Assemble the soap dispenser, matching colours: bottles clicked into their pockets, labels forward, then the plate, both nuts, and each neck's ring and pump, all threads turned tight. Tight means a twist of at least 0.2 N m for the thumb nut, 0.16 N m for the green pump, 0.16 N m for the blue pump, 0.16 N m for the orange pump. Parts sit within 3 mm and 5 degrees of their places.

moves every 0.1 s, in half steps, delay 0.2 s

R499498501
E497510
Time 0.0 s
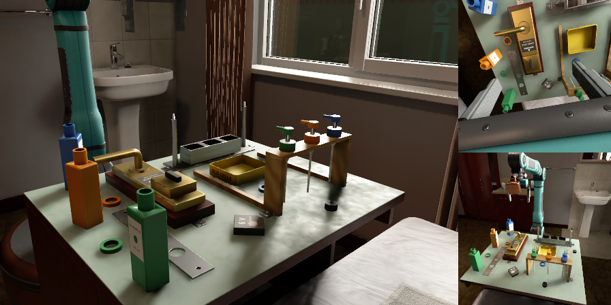C519 R461509457500600500572500569110

E491533
E484559
E480574
E482566
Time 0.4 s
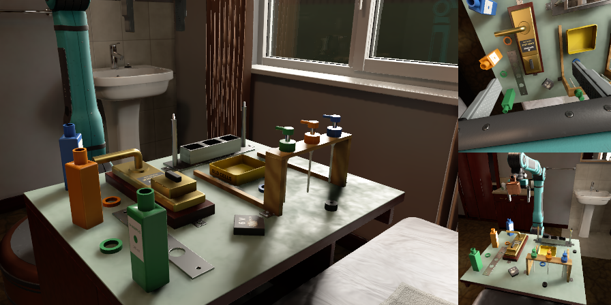C519 R461509457500600500572500569110

hold
hold
hold
hold
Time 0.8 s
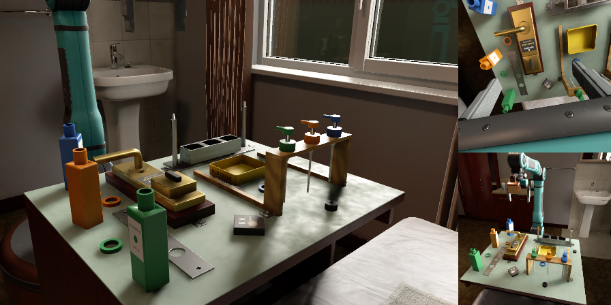C519 R461509457500600500572500569110

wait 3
R492504503497504497500
R483512503494508494492
R469526504488516489500
R458538505481524485493
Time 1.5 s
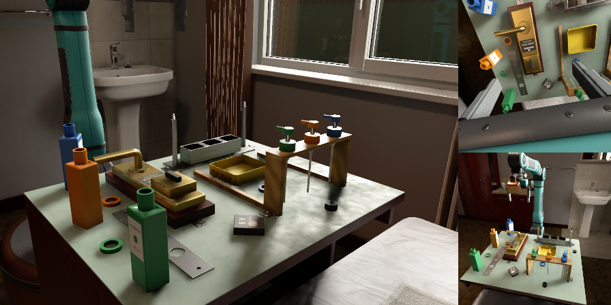C519 R461509457501600499573500568109

R448548505478530483500
R441552506474532481494
R438554504473532483500
R437556504469532485493
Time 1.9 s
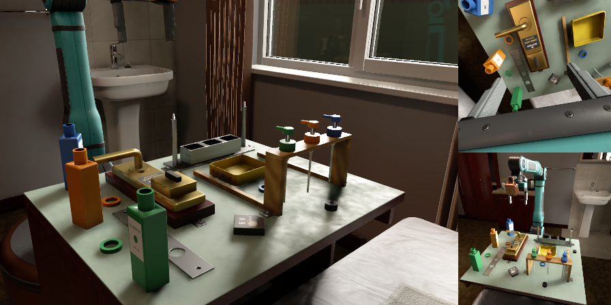C519 R454516457508599489582500557089

R438554502469534486500
R436554505468534487494
R434552504470534488500
R434554503470532490493
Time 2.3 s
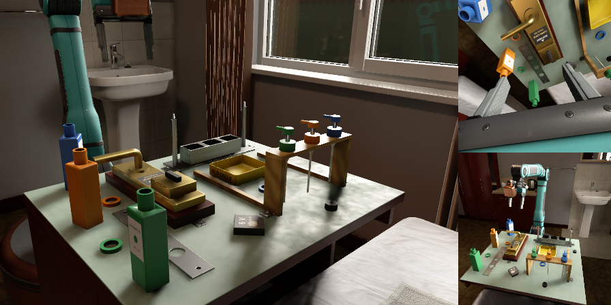C519 R444526458513595470591500540076

R434552502469532491500
R432552503466532494494
R431552505466534496500
R432552505466534497493
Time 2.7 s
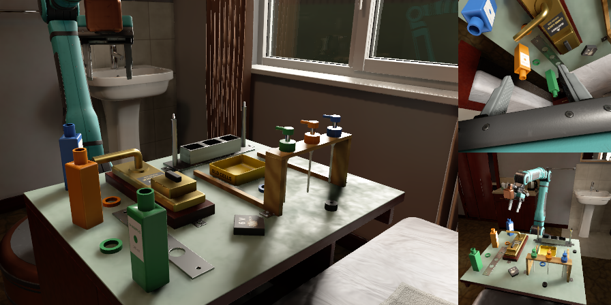C519 R433535458511587452598500522063

R431552504468534497500
R431552505468532499494
R432550505468532501500
R436546506470530502500
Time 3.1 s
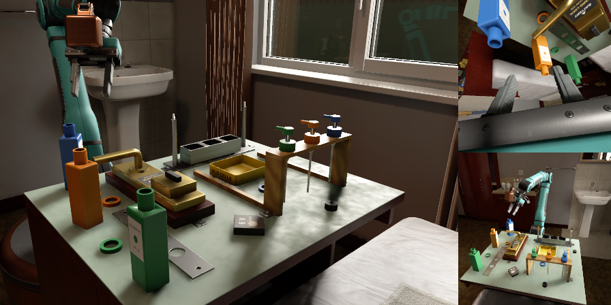C519 R421544458502576435600500502050

R448536505476524503500
R464526503482518504500
R478514501
R490504500496506501497
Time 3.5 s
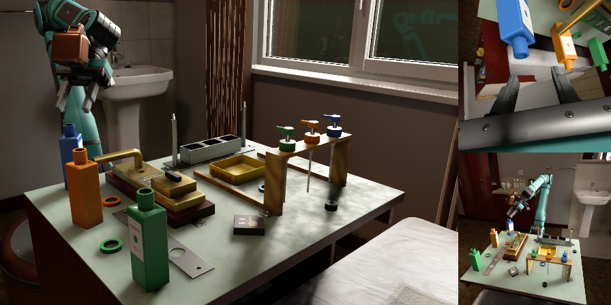C519 R411552459490564424599500486050

hold
R500498500500500500500
hold
hold
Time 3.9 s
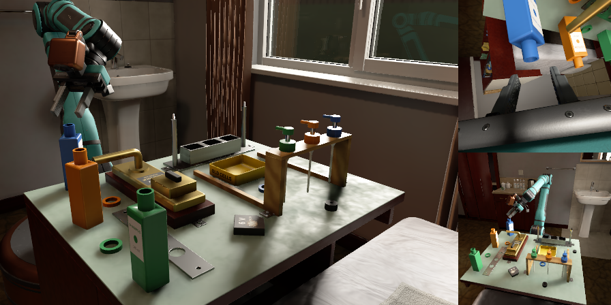C519 R409553459487562422599500483047

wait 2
R500512500
R500524500
R500544500
R500552498
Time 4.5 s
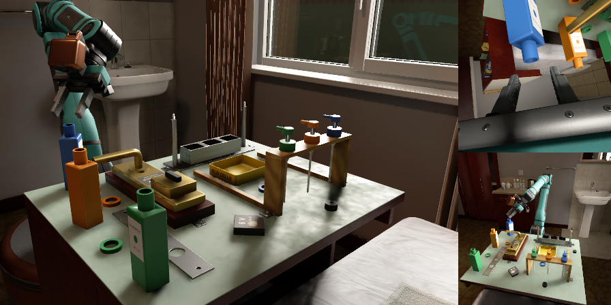C519 R409555459487562422599500483047

R500548498502500502500
R500534500
hold
hold
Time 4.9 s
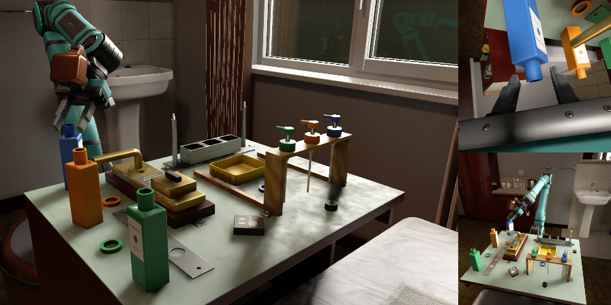C519 R409563459486562423599500483047

R500500500
R500500500500500500460
R500500500500500500460
R500498500500500500460
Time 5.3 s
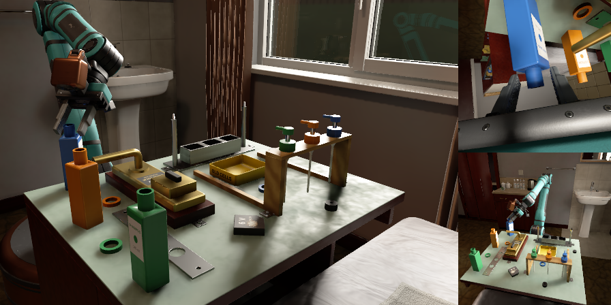C519 R409564459486562423599501483043

R500498500500500500477
hold
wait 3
R503488504498498500500
R506476509498494500500
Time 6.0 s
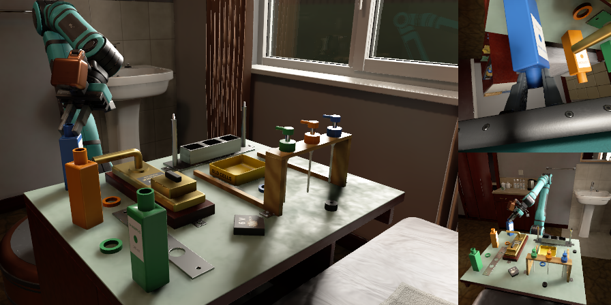C519 R409564459486562423599501483022

R516462524500486500500
R527454538500476500500
R536456553500466498500
R543462562500458498500
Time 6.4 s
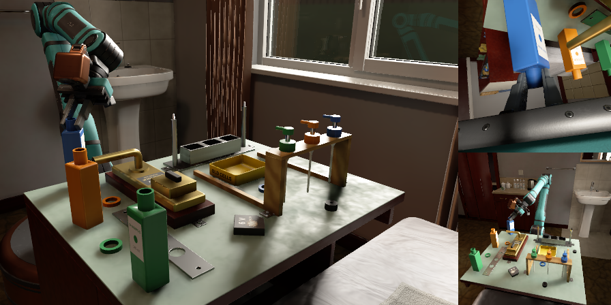C519 R412559462491562422599501490022

R546470568500454498500
R550474570500454500500
R549478572502454500500
R551478572502454500500
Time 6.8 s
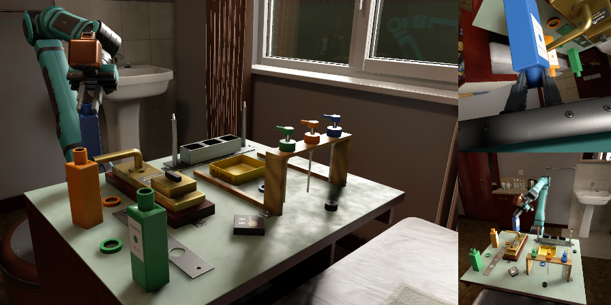C519 R419553473511562422599501514022

R550480574500452498500
R550478574501452498500
R550480575501452498500
R549478573500454500500
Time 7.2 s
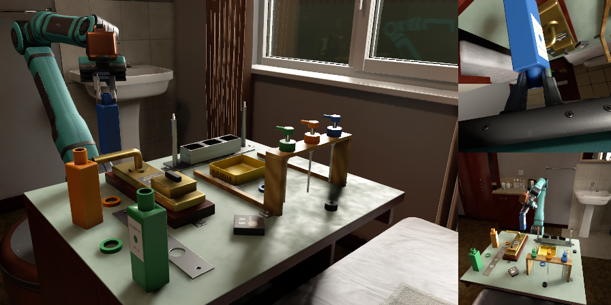C519 R427550485531562428592501540022

R549480575500454500500
R548480576500454500500
R550480576503452499500
R549480577503452500500
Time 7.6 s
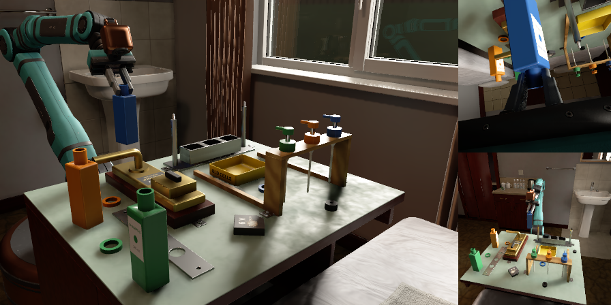C519 R435546498548562438578501562022

R550480578503452500500
R549480578500454500500
R550480578500454500500
R548480579502454499500
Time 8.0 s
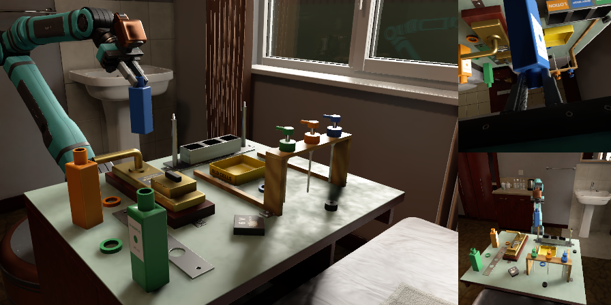C519 R442543511563562453559501581022

R546480577502454499500
R542482573502456499500
R536486558500464500500
R527490543502474499500
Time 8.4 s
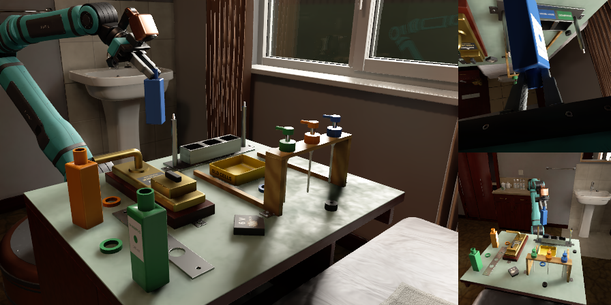C519 R449539524573562471536501593022

R516494524
hold
R503498503500498500500
hold
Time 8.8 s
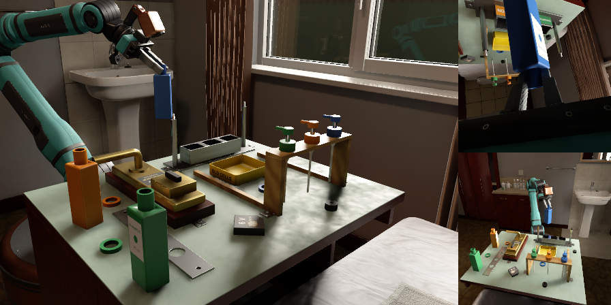C519 R453538529576562480525501597022

R502500499
hold
hold
hold
R504500499
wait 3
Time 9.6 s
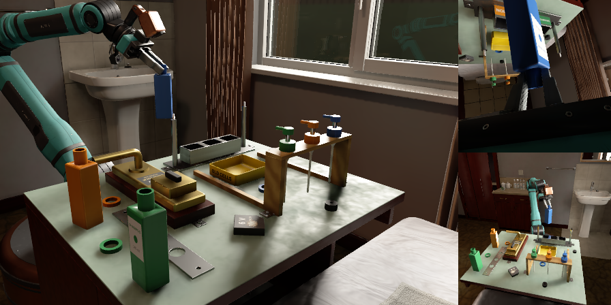C519 R453538529576562480525501597022

hold
R512502497500494502500
R523504492500488502500
R544510485500480500500
R561516478500472500500
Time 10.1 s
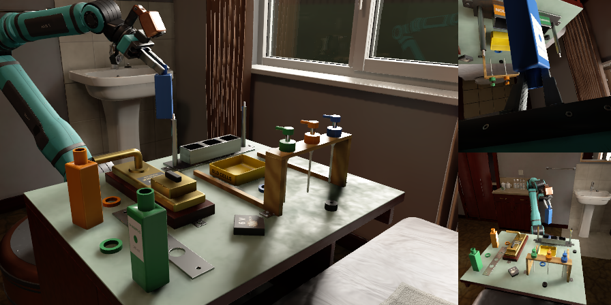C519 R454539529576563482522501598022

R574520471500464500500
R580520468500460500500
R581520466500458498500
R581522467500458498500
